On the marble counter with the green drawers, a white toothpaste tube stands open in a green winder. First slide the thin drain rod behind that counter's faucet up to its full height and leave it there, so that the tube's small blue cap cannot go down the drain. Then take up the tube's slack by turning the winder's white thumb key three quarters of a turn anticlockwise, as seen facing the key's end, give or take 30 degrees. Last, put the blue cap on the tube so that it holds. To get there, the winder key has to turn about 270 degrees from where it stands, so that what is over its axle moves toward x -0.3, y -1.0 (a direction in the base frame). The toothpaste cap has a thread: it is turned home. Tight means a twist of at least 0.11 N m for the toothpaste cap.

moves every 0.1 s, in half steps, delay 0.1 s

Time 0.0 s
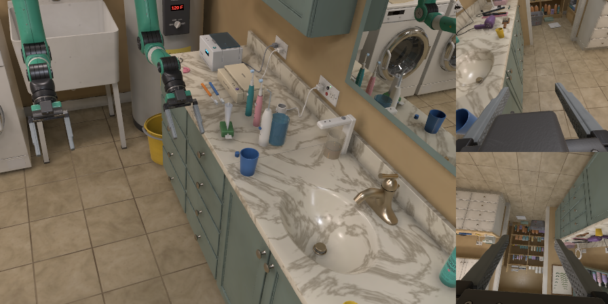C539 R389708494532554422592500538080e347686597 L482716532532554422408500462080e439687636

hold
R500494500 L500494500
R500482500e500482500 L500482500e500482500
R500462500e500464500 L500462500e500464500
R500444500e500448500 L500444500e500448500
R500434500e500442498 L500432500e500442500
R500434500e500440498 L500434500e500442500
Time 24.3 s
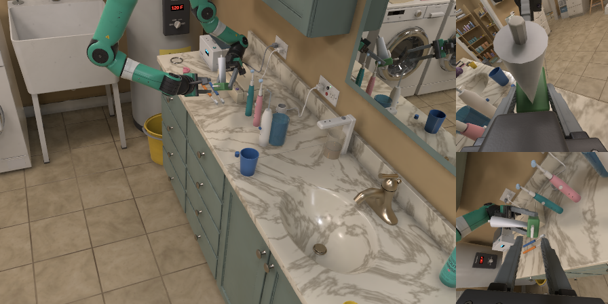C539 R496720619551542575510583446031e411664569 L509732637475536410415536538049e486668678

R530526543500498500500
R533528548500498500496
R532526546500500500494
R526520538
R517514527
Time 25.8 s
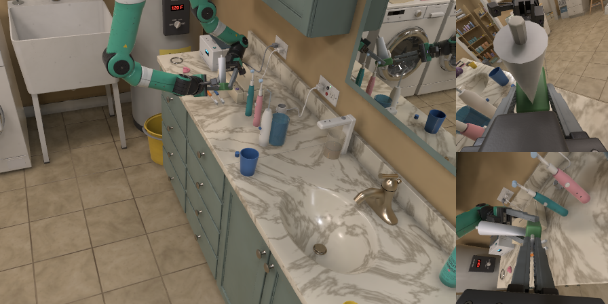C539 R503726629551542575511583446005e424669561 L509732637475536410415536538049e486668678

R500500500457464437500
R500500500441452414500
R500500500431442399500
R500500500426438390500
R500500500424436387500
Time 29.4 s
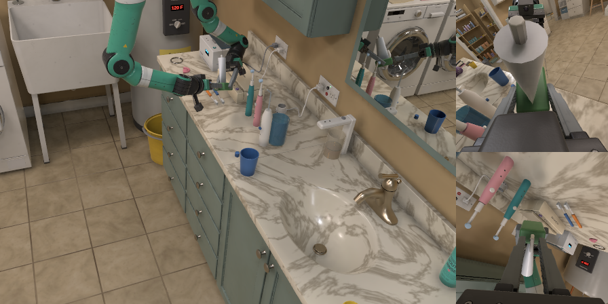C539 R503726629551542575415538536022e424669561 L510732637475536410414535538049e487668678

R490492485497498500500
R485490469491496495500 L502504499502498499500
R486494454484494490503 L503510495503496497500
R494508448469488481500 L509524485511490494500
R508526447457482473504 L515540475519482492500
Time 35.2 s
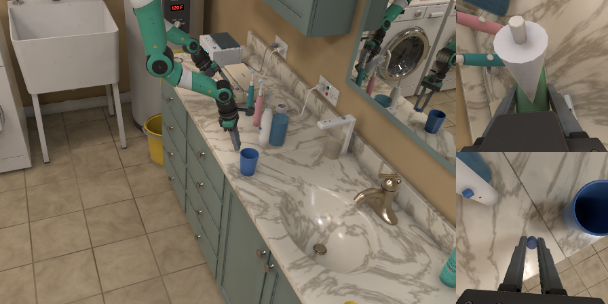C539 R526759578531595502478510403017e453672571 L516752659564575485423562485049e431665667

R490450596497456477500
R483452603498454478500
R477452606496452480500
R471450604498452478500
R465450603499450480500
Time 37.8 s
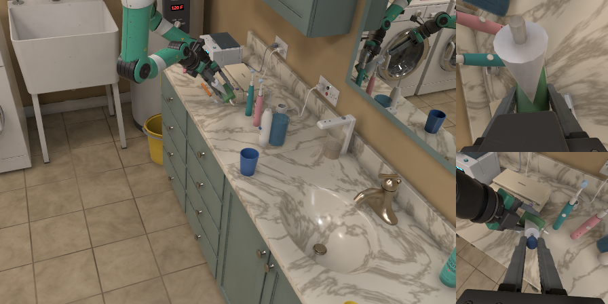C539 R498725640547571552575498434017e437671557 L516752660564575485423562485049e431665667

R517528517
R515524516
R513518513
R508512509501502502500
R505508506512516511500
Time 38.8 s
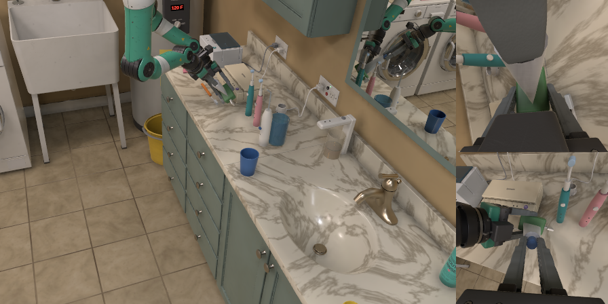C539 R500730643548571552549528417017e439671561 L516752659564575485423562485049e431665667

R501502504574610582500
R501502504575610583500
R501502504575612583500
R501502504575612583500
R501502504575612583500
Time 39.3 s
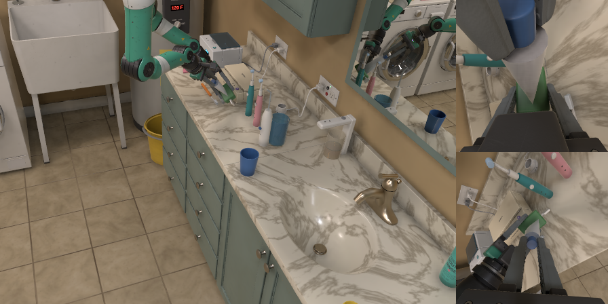C539 R501730643548571552464570438017e439671561 L516752659564575485423562485049e431665667

R501502504575612583500
R501502504575612583500
R501502504575612583500
R501502504577612582500
R501502504577612582500
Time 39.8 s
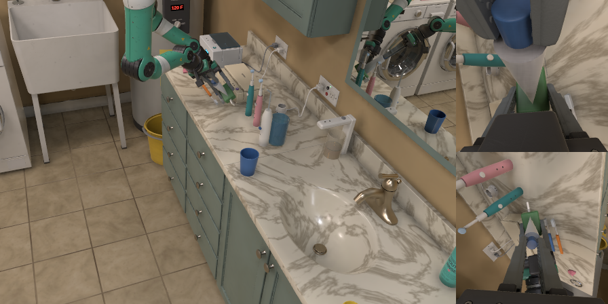C539 R501730643547571552412540526017e440671561 L516752659564575485423562485049e431665667

R501502504577612582500
R501502504575612583500
R501502504575612583500
R501500504574610582500
R500500503569602576500 L497498500
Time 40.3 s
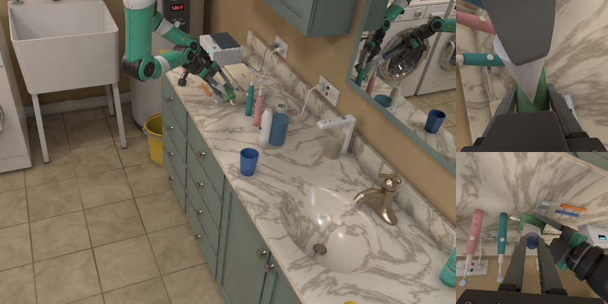C539 R501730643547571552445478581017e440671561 L516752660564575485423562485049e431665667

R500500503561590566500
R500500503551574554500
R503502503541560544500
R501502502535550536500
R501500502530546535500
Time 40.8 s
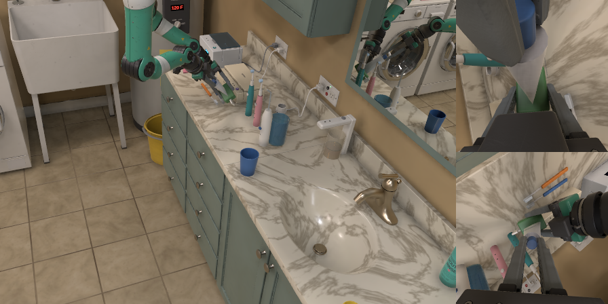C539 R501730644547571552506438578017e440671561 L516752660564575485423562485049e431665667

R501500502529544533500
R501500502529544533500
R503500500528544531500
R503500500528546531500
R501500502529546533500
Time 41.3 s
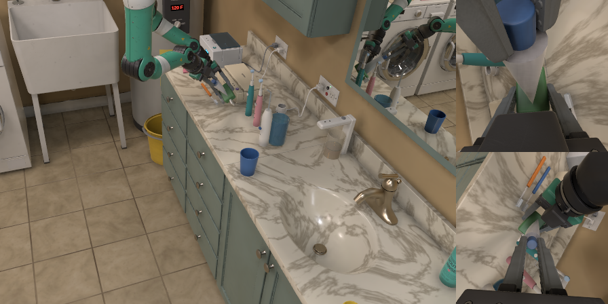C539 R501730644547571552540430559017e440671561 L516752660563576485423562486049e431665667

R500500500528544531500
R500500500524536527500
R501500502519528521500
R501500502515522516500
R500500500499498498500 L500498500500500500500
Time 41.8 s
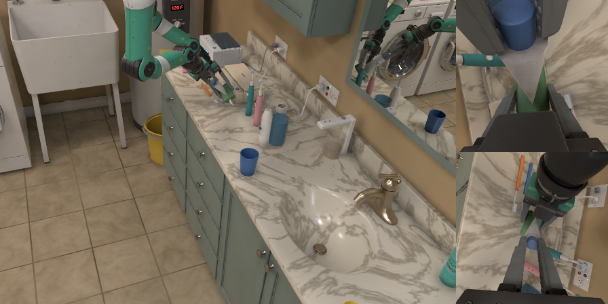C539 R501730644547571552565432534017e440671561 L516752659563576485423562486049e431665667

hold
hold
R500500500496494495500
hold
R500500500499498498519
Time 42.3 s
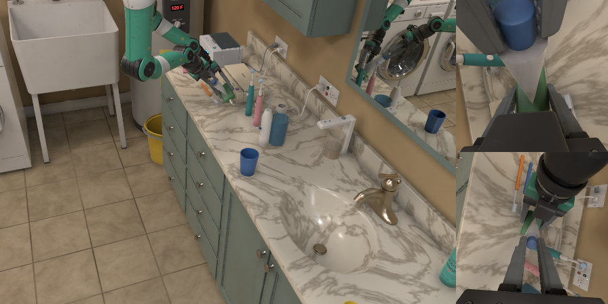C539 R501730644547571552562431537017e440671561 L516752659564576485423562485049e431665667

L500500500
hold
R500500500
hold
R495496497
R492488491
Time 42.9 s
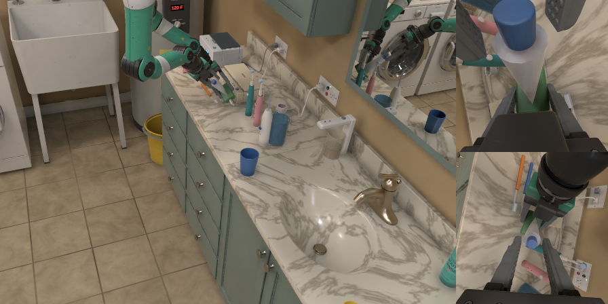C539 R500730644547571552562431538036e440671561 L516752660563576485423562486049e431665667

R488476479 L500502497498500501500
R488468466500504500504 L504506489495502504500
R498464447501512502500 L508518465486508511500
R513466427504522502509 L514530437478514520500
R536472404508534504500 L515536401465518530500
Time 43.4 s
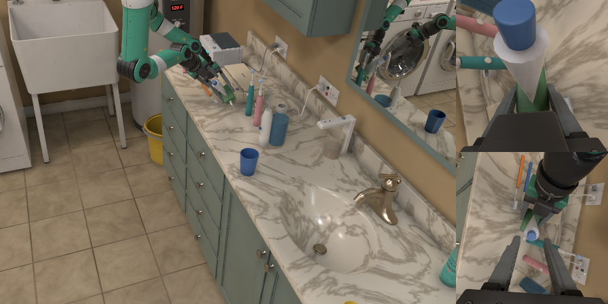C539 R499724637549571550564431535045e436670556 L517755656559578479420558485049e434666668

R552478389511544504506 L513534373457520540500
R559484375511552504500 L503528354454520548500
R557484367513556503506 L492520344452518555500
R549484360513560503500 L484512346454518558500
R541482356514562501506 L481506359457516558500
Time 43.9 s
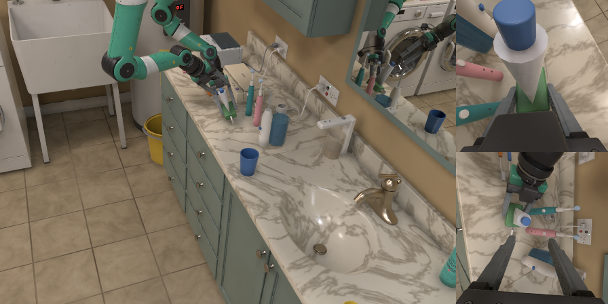C539 R509721614561569538573432507057e424667554 L517760630532581451405527483049e452671671

R531480354516564500500 L484510385466514550500
R521478354514564499505 L489518414473512540500
R509478362514560499500 L493528447485508525500
R502480375513556497500 L496536473
R496484403510544497500 L498532491497502505500
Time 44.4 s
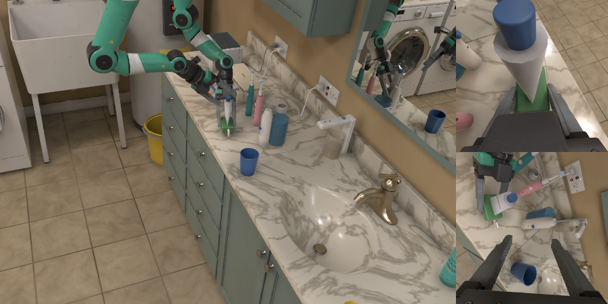C539 R513717590571567520570433475068e413664559 L515764614508577436401501488049e469672667

R496488431506532498500 L499524498
R499492460503520497500
R499496480502510499503 L501506502
hold
hold
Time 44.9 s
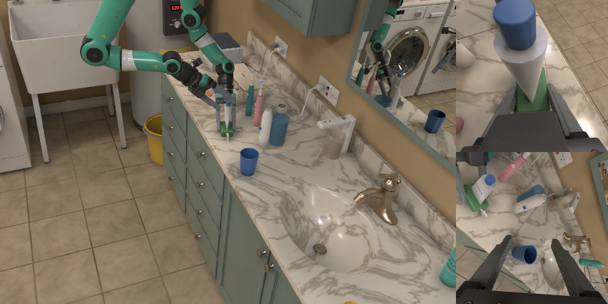C539 R512715579575565510563433460071e407662566 L515767613507576435401500489049e477671664

hold
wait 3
L500502500501500502518
hold
hold
hold
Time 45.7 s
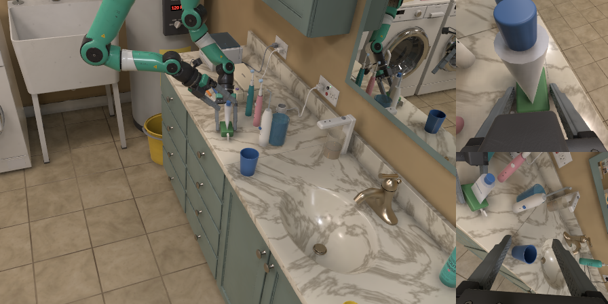C539 R512715579575565509563433460071e407662566 L515768613507576436401499489067e478671664

hold
hold
L500494503
L499486508499500498500
L499470518
L498448532
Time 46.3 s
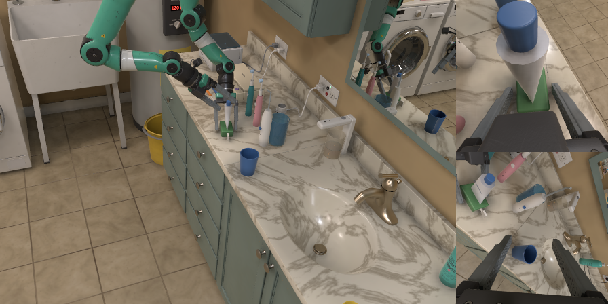C539 R512715579575565510563433460071e407662566 L515766614507576436401499489067e475671665

L495424548500498500503
L492402560
L492388566500498500507
L491380569
R500500497 L492392560
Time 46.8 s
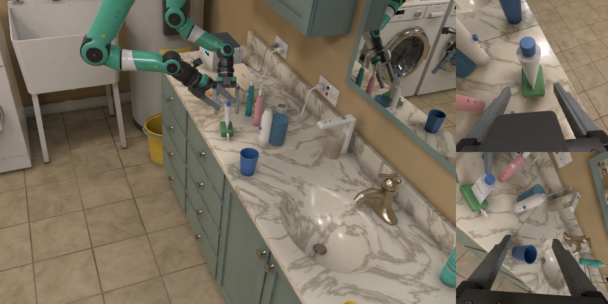C539 R512715579575565510563433460071e407662566 L514751623508576436401500488074e461672669

L493412549
L495442532
hold
L498486507
hold
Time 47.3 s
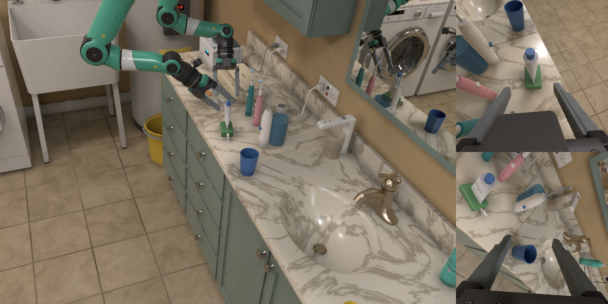C539 R512715579575565510563433460071e407662566 L513737631508576436401500488074e452671668

hold
hold
hold
hold
hold
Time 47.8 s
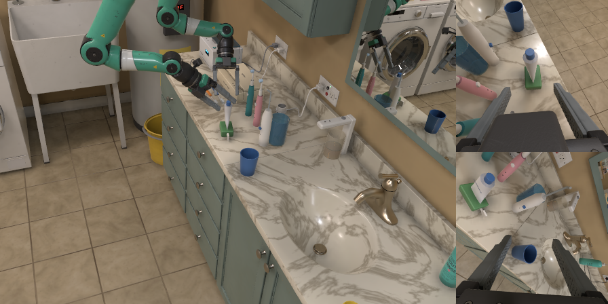C539 R512715579575565509563433460071e407662566 L513737631508576435401500488074e452671667

hold
hold
hold
hold
hold
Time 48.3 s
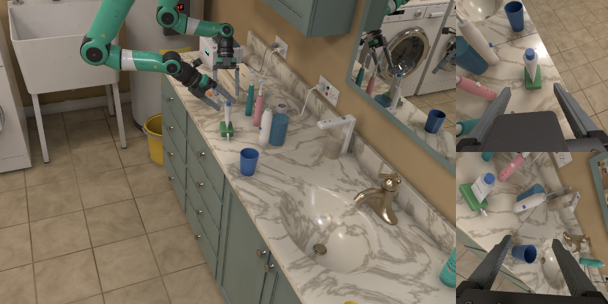C539 R512715579575565509563433460071e407662566 L513737631508576435401500488074e452671668

done
